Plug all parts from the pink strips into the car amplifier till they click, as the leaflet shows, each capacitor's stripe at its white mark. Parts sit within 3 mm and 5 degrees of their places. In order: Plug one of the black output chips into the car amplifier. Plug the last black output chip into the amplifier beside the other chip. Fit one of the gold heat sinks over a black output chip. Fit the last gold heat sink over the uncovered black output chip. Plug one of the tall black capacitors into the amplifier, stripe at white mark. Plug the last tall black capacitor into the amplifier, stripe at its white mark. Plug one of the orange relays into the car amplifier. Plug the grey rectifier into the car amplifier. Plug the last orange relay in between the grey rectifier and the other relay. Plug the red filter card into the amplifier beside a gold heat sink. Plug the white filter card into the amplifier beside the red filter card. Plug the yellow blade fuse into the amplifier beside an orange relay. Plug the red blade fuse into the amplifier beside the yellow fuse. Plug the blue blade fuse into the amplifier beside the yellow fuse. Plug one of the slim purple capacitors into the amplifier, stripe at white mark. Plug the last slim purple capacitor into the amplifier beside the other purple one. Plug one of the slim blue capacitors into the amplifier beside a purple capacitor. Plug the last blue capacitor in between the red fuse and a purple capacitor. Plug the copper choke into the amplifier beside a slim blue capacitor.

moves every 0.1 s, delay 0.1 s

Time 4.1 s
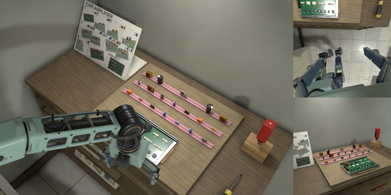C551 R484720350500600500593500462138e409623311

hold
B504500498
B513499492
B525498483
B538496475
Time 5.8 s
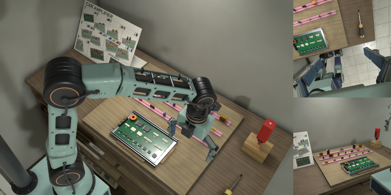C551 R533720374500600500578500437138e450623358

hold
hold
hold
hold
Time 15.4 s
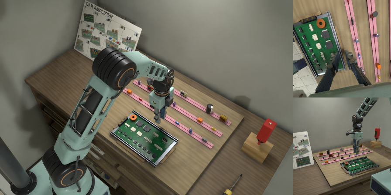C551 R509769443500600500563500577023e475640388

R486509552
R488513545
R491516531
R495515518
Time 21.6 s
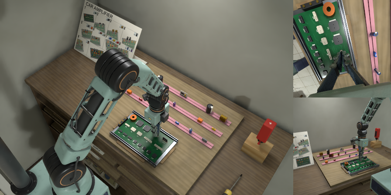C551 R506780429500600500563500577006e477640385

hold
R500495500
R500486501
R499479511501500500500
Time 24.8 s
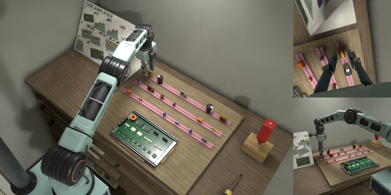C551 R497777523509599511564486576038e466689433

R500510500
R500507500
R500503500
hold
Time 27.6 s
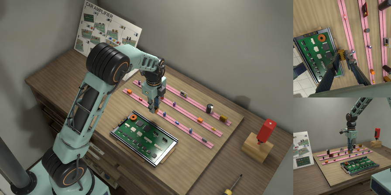C551 R504765449502600503563496577021e470638390

R504507452497500502500
R503511462
R502514476
R501512490
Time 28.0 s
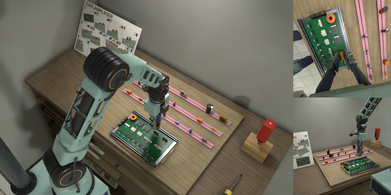C551 R505769430500600501563499577021e470634381

R500508497
R500503500
R500501500
hold
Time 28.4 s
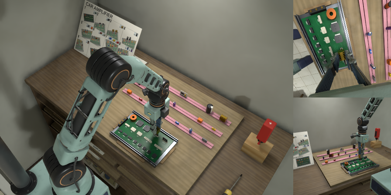C551 R506772429500600500563500577021e472635381

hold
R500501500
R500502500
R500505500
R500507500
R500507500
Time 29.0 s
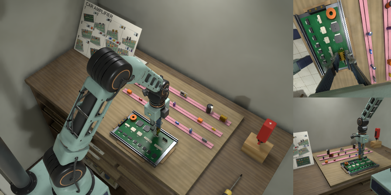C551 R506773429500600500563500577021e473636382

R500507500
R500507500
R500507500
R500507500
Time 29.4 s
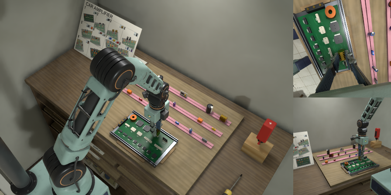C551 R505776429500600500563500577021e474637383

R500507500
R501508500
R501511500
R501511500
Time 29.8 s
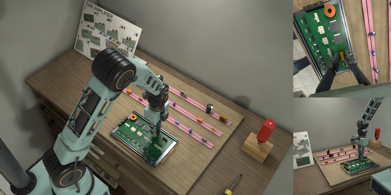C551 R505778429500600501563500577021e475638384

R500510500
R500506500
R500502500
R500501500
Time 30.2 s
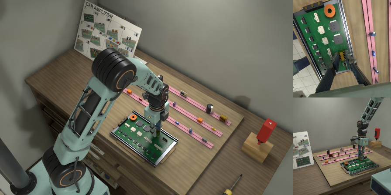C551 R505778429500600500563500577021e475638384

hold
hold
R501501500500500501510
R500501500500500501509
R500501500500500500500
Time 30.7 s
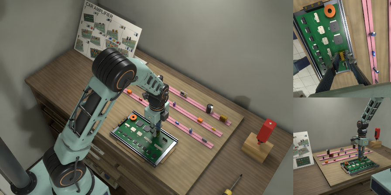C551 R505778429500600500563500577022e475638384

hold
R500494500
R500485500
R509478502
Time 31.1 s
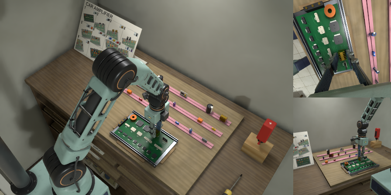C551 R505777429499600500563500577030e475638384

R525476507501500499500
R540479511502500499508
R547487513502500499500
R550493513502500498500
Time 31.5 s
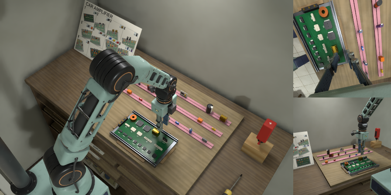C551 R516767432501600502563498577030e475637380

R552496514502500498500
R551498514502500498500
R550500514502500498500
R551501514503500497500
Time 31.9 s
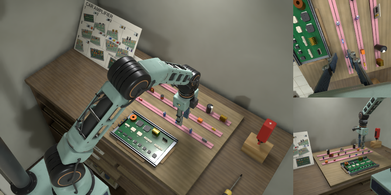C551 R538765438502600505563495577038e486645382

R551502514503500497500
R551503514503500497500
R552504514503500497500
R550507514502500497500
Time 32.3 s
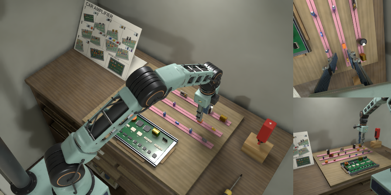C551 R561766444505600508563490577038e497659386

R551509515502500497500
R543513513503500497500
R530516509
R517513505
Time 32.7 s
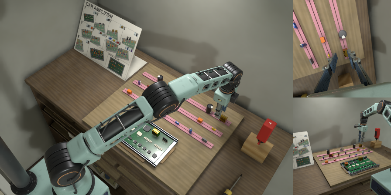C551 R582770450507599511563487577038e507680391

R508510503
R502506501
hold
hold
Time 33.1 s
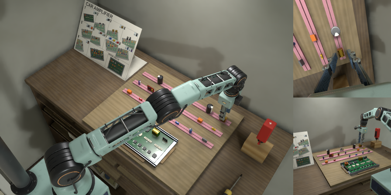C551 R586775451509599512563485577038e509689393

hold
R500504499
R499509498
R499512498
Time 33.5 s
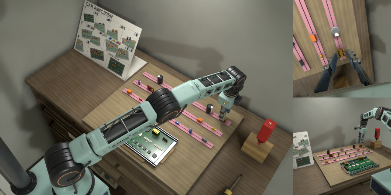C551 R586775451509599512563485577038e509688393

R500511499
R500509500
R500507500
hold
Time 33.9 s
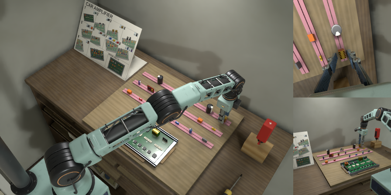C551 R586780450509599512563485577038e510689393

hold
R500500501500500500473
hold
hold
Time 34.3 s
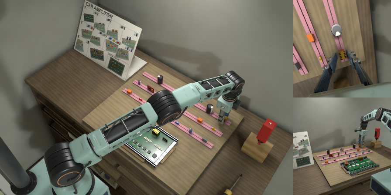C551 R586781451509599512563485577034e510690393

hold
hold
hold
R499499499
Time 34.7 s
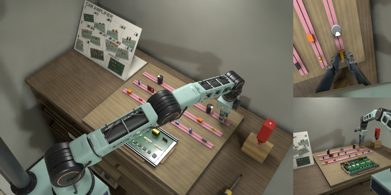C551 R586781451509599512563485577021e510690393

R497493498
R492487496
R478483491499500501500
R463481485498500502500
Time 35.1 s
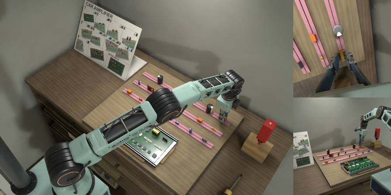C551 R584778450509599512563485577021e509685392

R454482480497500502500
R451486478497500503500
R451490479497500504500
R450491479497500504500
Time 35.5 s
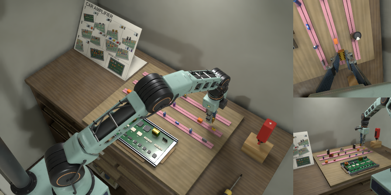C551 R566771442508599509563488577021e500662385

R450492479497500503500
R450494480497500503500
R450496480497500503500
R450497480496500503500
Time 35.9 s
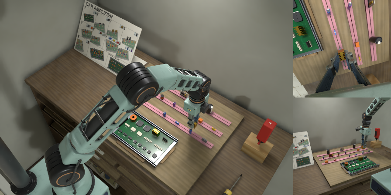C551 R541767431504600506563493577021e485643378

R449500479497500504500
R452504480497500504500
R463509484
R477512490498499502500
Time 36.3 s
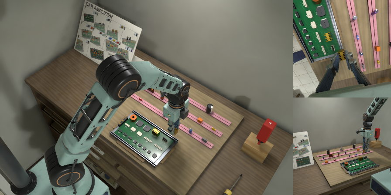C551 R522767423501600502564498577021e477636376

R489511495
R497508499
R500504500
hold
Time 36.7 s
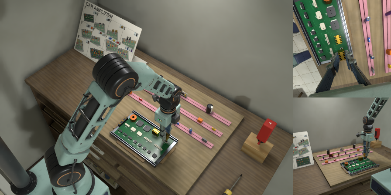C551 R516772420499600500563500578021e477636376

R500500500
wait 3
R500501500
R500502500
R500504500
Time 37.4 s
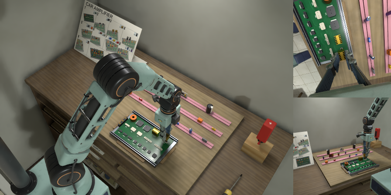C551 R516772420499600500563500578021e477636376

R500507501
R500508501
R500507500
R500507500
